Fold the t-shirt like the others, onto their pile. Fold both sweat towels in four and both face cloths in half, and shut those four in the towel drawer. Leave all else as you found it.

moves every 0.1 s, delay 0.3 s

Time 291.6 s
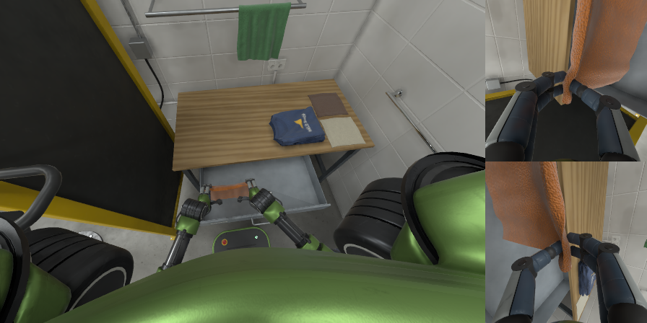C562 R510701321479557580492418557002t500491643i512509645m488510645e580649225 L457701314500557582508582443000t500510644i512493646m488493646e434646196 E492562

R498522514498500500500 L498522513
R498524517 L498524516
R498523519498500500500 L497524518498500500500
R498522519 L497522519
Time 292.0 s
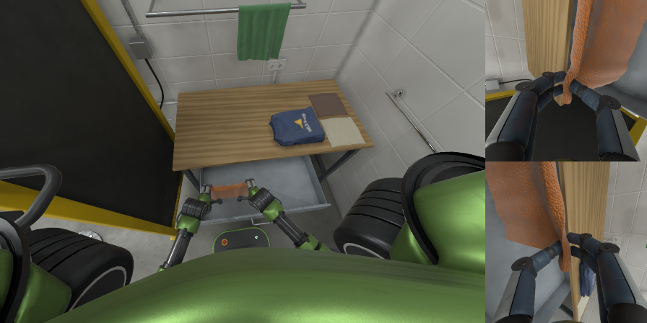C562 R510705323479558579492418557002t500490643i512509645m488510645e577650226 L457705317500557582508582443000t500510644i512493646m488493646e435648198 E492562

R497520521498500500500 L497520521498500500500
R497519522498500500500 L497519522498500500500
R497518523498500500500 L497518524
R497518524498500500500 L497518524498500500500
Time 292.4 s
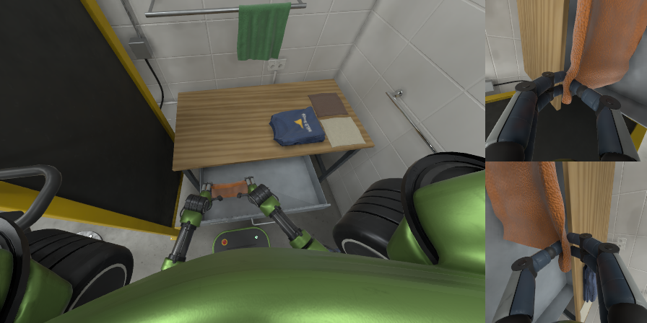C562 R509712329479559578492419559002t500490643i512509645m488510645e572652229 L456712322500559581508581441000t500510644i512493646m488493646e438650204 E492562

R497518524 L497518524
R497518524498500500500 L497519524498500500500
R497518523 L496519523
R497519522 L496519522498500500500
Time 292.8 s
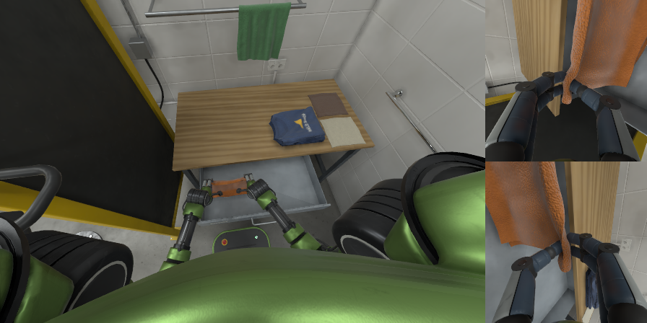C562 R508718336479560577492421560002t500490643i512509645m488510645e567653233 L456718329500560580508580440000t500510644i512493646m488493646e441652210 E492562

R497520521499500499500 L497519521
R497520522499500500500 L497520521
R497520521498500500500 L497520521499500499500
R497520521 L497521521498500499500
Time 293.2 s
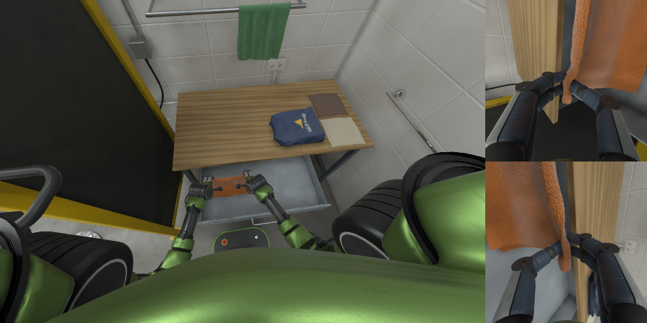C562 R507725344479562576492421561002t500490643i512509645m488510645e561655241 L454725337500562579508579439000t500510644i512493646m488493646e443655221 E492562

R498521521 L498520521
R498521521499500499500 L498521520
R498521520499500499500 L497521520499500500500
R498520518 L497520518
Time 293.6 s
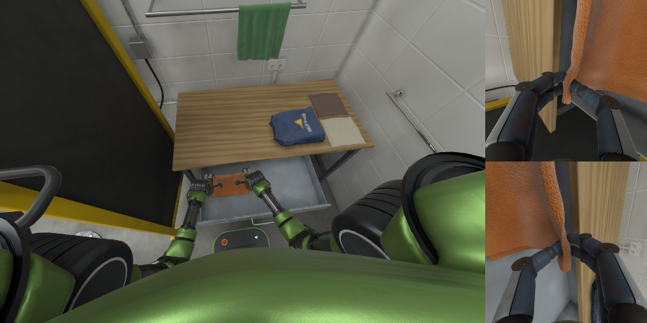C562 R506730350479563575492422563002t500490643i512509645m488510645e557656246 L454731343500562578508578438000t500510644i512493646m488493646e444656227 E492562

R498514513499500500500 L498514514499500500500
R499508507
hold
hold
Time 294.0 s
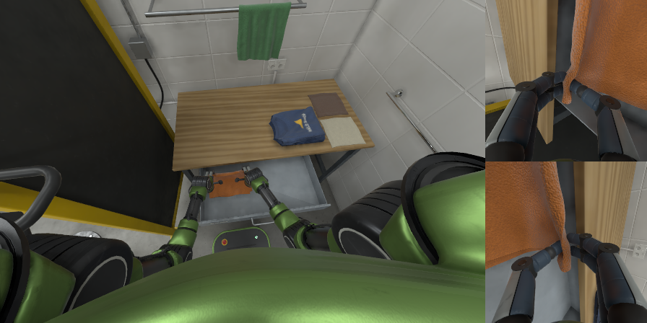C562 R505737356479563574491423563002t500490643i512509645m488510645e553656254 L453737349500563577508577437000t500510644i512493646m488493646e445656236 E492562

hold
hold
R498498509501500500500 L498499509501500500500
R496498517503500500500 L496499516503500501500
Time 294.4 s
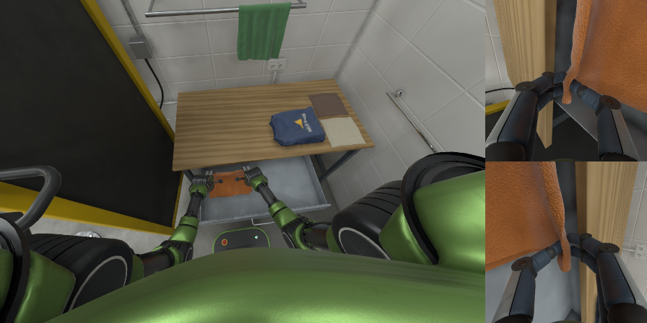C562 R505739358479564574492423564002t500490643i512509645m488510645e552656256 L453739351500564577508577436000t500510644i512493646m488493646e445656239 E492562

R496499513504501500500 L496499512504500501500
R498501502504501500500 L498500501504500501500
R500503485504500500500 L500503485504500500500
R502505474504500501500 L502505474504500500500
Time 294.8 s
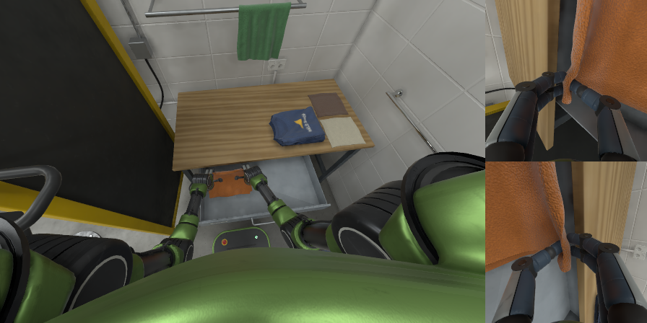C562 R505738361479563575492422563002t500490643i512509645m488510645e551656258 L452739354500563578508578438000t500510644i512493646m488493646e445656241 E492562

R503507470504500501500 L503508470504500500500
R503510471504500501500 L503510471504500501500
R503514474 L503514474504500501500
R502516476503500501500 L503516476
